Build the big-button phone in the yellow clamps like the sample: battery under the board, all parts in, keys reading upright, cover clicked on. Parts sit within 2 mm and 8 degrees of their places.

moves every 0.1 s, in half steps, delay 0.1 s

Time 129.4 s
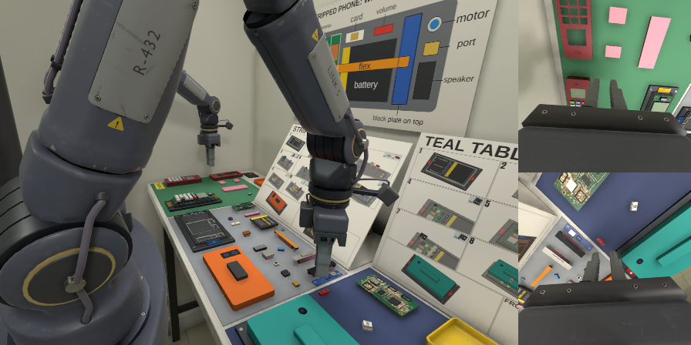C515 R529566347500600501483501401018e487453309 L451559506500600500549500413018e415461448

R573520412500518500500
R545532442
R520536472500504498500
R503524494
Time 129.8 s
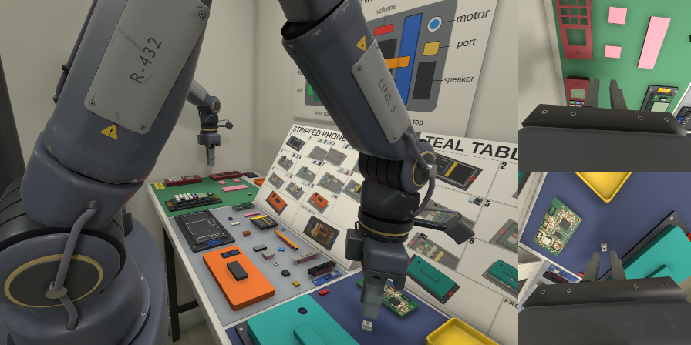C515 R542571332499600501473500404018e493456305 L452559506500600500549500413018e415461448

hold
hold
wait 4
R498500500
hold
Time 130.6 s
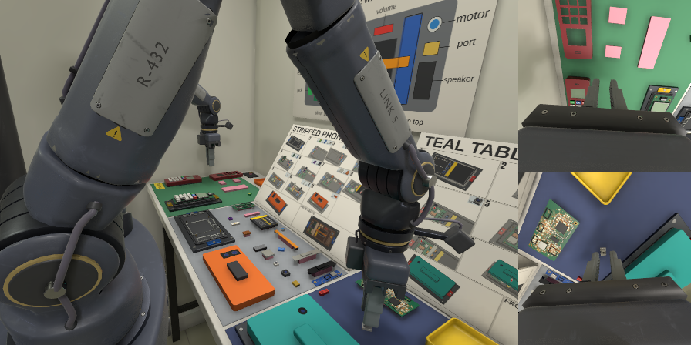C515 R542573332500600500473500404018e494457306 L451559506500600500549500413018e415461448

hold
R498498500
hold
R498500500
R500508500
R500516500500498500500
R500520500
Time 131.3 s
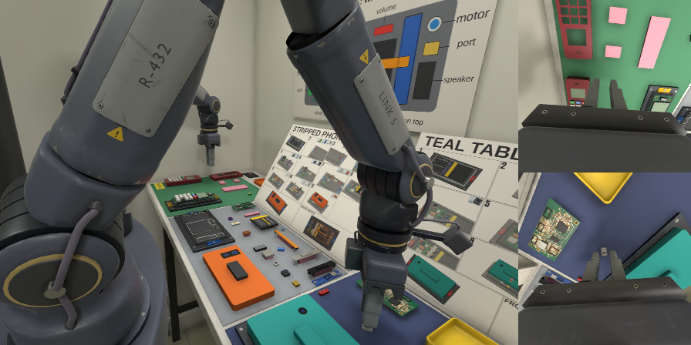C515 R542574332500600500473500404018e495458307 L451559506500600500549500413018e415461448

R500518500
R500512498
hold
hold
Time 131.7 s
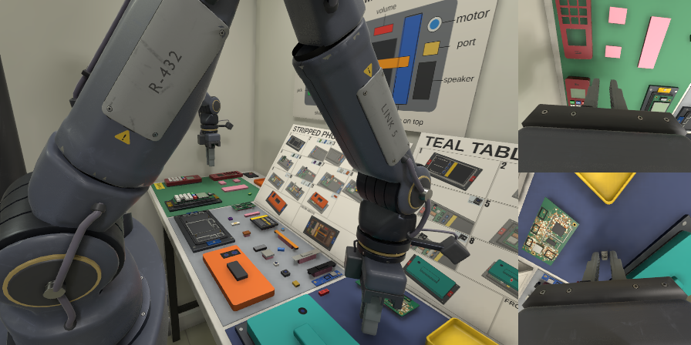C515 R543577332500600500474500403018e497459308 L451559506500600500549500413018e415461448

R498498498500500500490
hold
hold
hold
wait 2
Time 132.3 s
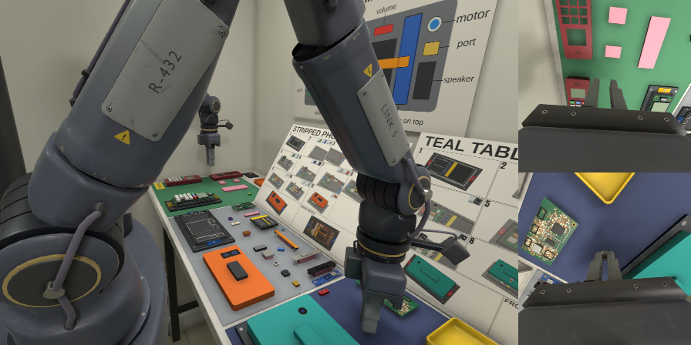C515 R542577332500600500474500403009e497459308 L451559506500600500549500413018e415461448

hold
R500498500500500500497
hold
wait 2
R498478498
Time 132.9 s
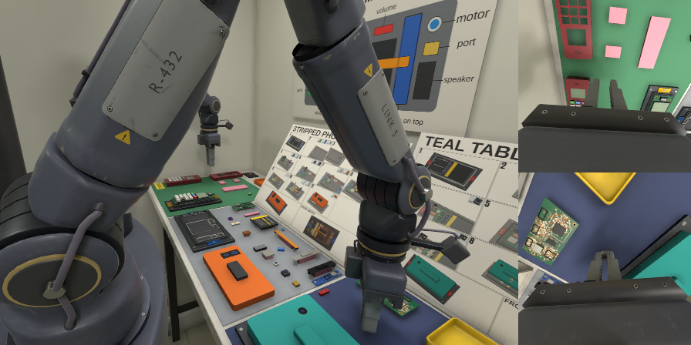C515 R543577332500600500474500403008e497459308 L451559506500600500549500413018e415461448

R494456502500498500500
R476434524500486500500
R454432550500470500500
R430454578500454500500
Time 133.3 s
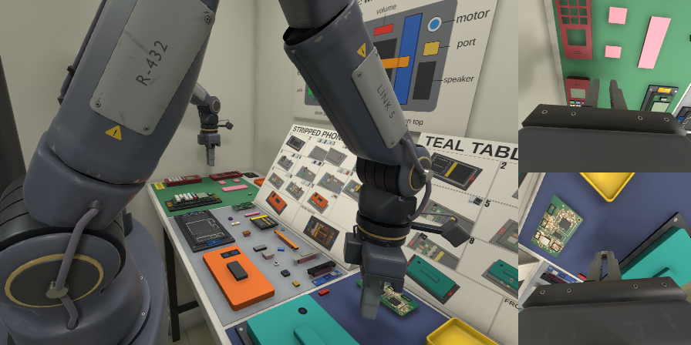C515 R541570334500600500477500403008e492456306 L451559506500600500549500413018e415461448

R412480598500444500500
R404498604500438500500
R404500604500438500500
R404500604500438500500
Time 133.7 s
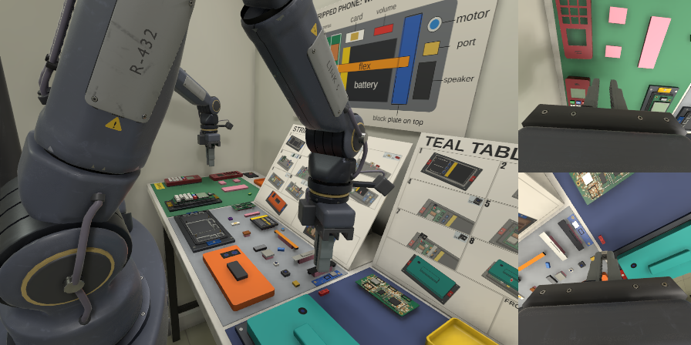C515 R525564352500600500514500401008e486452309 L451559506500600500549500413018e415461448

R404498604500438502500
R406498604502440502500
R402498606502438502500
R404500604502438500500
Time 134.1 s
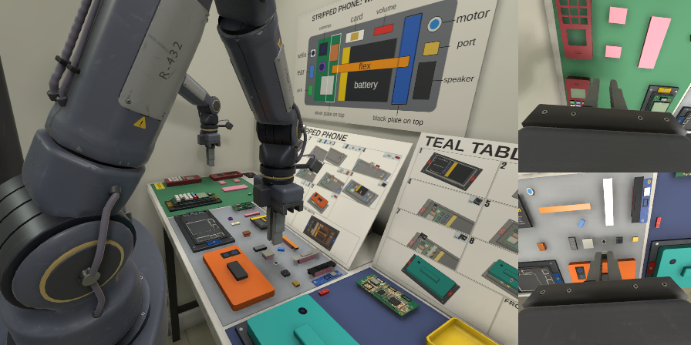C515 R505564374500600500555500416008e486452319 L451559506500600500549500413018e415461448

R406500602500438500500
R406500604500440500500
R404498606500438502500
R406498604502440502500
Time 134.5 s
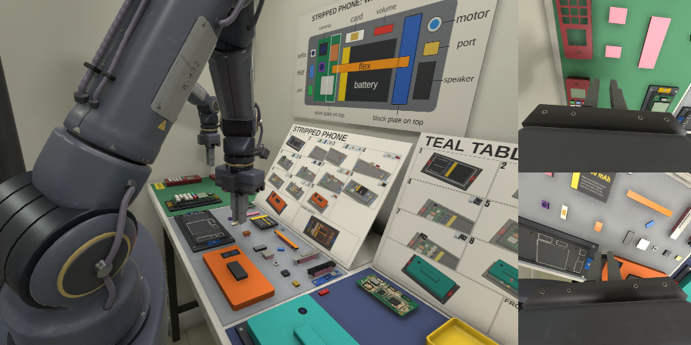C515 R483564398500600499588499453008e484457339 L451559506500600500549500413018e415461448

R406498602502440500500e489538585
R404500602502438500500e483544590
R406500604502438500500
R408498602502440500500
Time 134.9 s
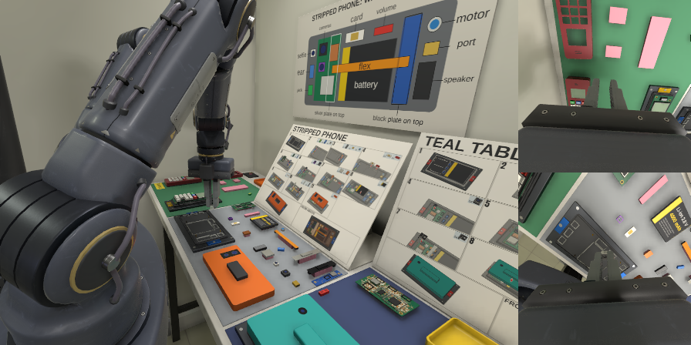C515 R463564420500600499600500495008e480465358 L451559506500600500549500413018e415461448

R406498602500440500500
R410502600500440500500
R417510589502446500500
R443522561502464502500
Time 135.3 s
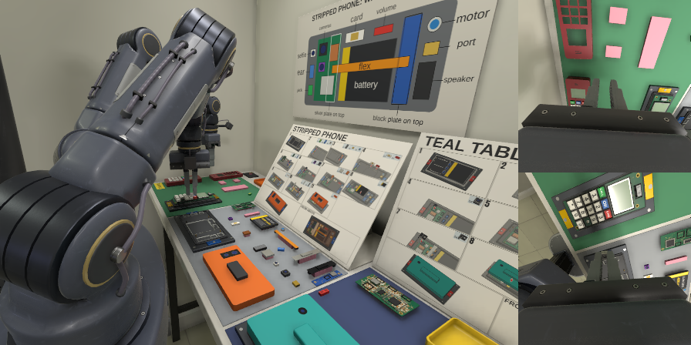C515 R447564438500600499595500532008e472474371 L451559506500600500549500413018e415461448

R470530531502482500500
R493522509502494500500
R498508500502498500500
hold
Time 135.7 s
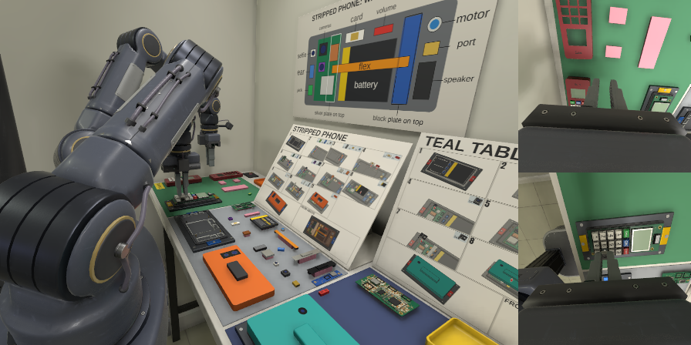C515 R439569447500600499587500548008e467482379 L451559506500600500549500413018e415461448

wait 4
R500498496
hold
hold
hold
R500504496
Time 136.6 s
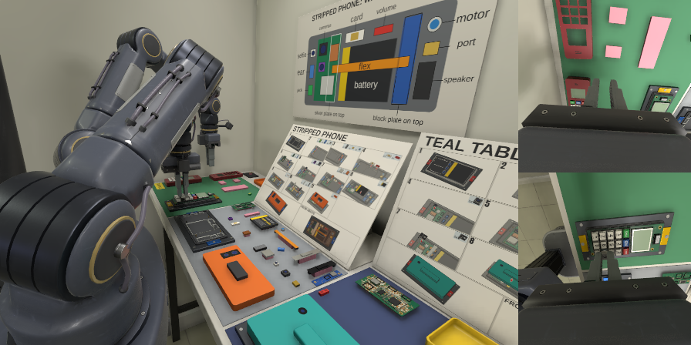C515 R439569447500600500587500548008e467482379 L451559506500600500549500413018e415461448

R502508496
R502512496
R500510496
R500508496
